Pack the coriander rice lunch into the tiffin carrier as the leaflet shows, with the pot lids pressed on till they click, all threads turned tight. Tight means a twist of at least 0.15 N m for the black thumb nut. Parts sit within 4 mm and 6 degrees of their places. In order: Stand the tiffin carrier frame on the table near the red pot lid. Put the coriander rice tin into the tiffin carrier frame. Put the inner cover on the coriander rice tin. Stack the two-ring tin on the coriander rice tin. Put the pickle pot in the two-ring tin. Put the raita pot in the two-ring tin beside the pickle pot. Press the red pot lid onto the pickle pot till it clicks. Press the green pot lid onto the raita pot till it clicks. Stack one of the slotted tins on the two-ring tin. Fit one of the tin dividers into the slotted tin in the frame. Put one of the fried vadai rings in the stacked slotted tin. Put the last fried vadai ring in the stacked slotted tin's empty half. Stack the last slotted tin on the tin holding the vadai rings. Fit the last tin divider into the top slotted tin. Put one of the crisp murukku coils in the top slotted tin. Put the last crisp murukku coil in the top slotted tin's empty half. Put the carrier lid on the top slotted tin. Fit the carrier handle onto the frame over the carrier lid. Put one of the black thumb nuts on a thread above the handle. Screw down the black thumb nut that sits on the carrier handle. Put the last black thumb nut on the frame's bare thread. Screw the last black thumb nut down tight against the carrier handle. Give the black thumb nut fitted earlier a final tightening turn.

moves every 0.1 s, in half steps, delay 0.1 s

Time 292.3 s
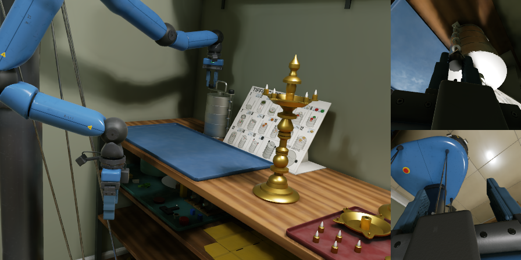C514 R450630500500600500511500401094e377541492 L524563718500600500595500469024e468505661

L499500498500592500500
L499500498500598500500
L499500498500600500500
L499500498500600500500
L497500499500600500500
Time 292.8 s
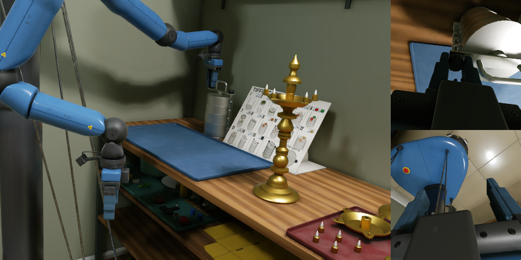C514 R450630500500600500511500401094e377541492 L524563718500600500536500407024e468505661

L497500499500600500500
L497500499500600500500
L497500499500600500500
L497502499500600500500
L497502499502600499500
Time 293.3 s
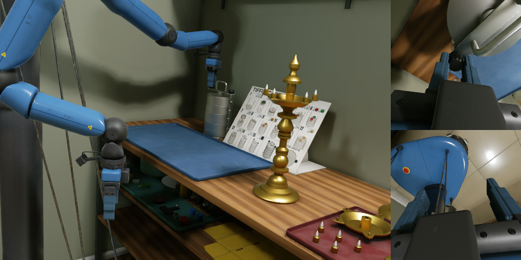C514 R450630500500600500511500401094e377541492 L524563718500600499445499416024e468505661

L497502499502600499500
L498500501500600500500
L498500501501600502500
L498502501501600502500
L498502501500598500500
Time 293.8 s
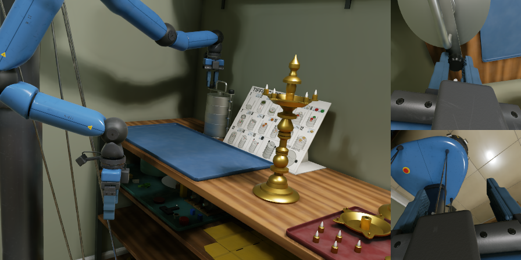C514 R450630500500600500511500401094e377541492 L524563718500600500400500496024e468505661

L498500501500586500500
L498500501500566500510
L498500501500538500505
hold
hold
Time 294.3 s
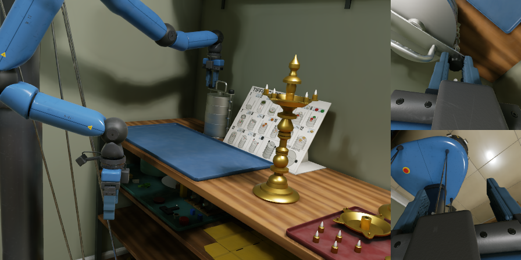C514 R450630500500600500511500401094e377541492 L524563718500600500415500553034e467506661

L500500500
hold
hold
hold
hold
L500498500500472500500
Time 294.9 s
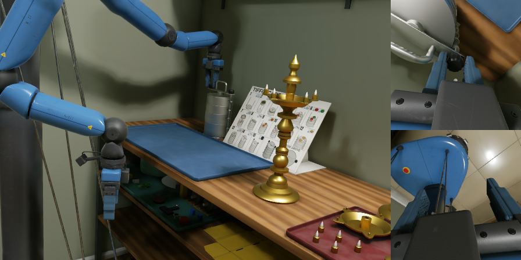C514 R450630500500600500511500401094e377541492 L524563718500600500415500553029e467506661

L500498500500438500500
L500500500500414500500
L499500498500400500500
L499498498500396500500
L500498500500394500500
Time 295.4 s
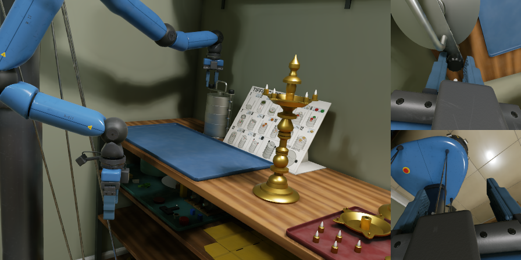C514 R450630500500600500511500401094e377541492 L524563718500600500401500486029e467506661

L500500500500392500500
L500500500500392500500
L500500500500392500500
L500498500500392500500
L499498498499394498500
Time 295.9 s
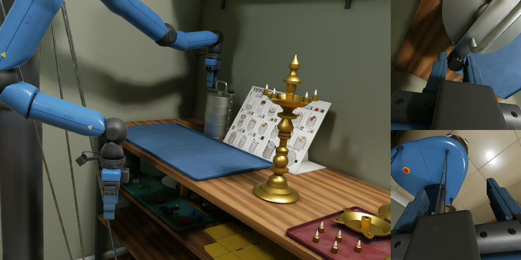C514 R450630500500600500511500401094e377541492 L524563718500600500470500405029e468506661

L500498500499394498500
L500500500500392500500
L500500500500392500500
L499500498500394500500
L500498500500394500500
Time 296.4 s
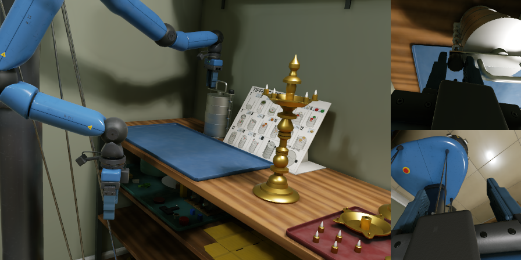C514 R450630500500600500511500401094e377541492 L524563718500600500565500424029e467506661

L502498499499392498500
L500500500499392498500
L499500498500392500500
L500498500500392500500
L500500500500394500500
